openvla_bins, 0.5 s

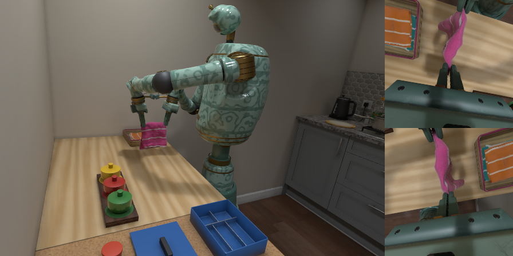R -150 -27 1289, -29 94 18, -46 -30 84, 2. L -263 -20 1230, 10 92 38, 46 30 -84, 8. Base. Camera 537, 10 -95 -28

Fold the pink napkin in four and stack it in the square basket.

124 111 142 128 128 129 5 124 112 141 130 127 128 11 128 128 128
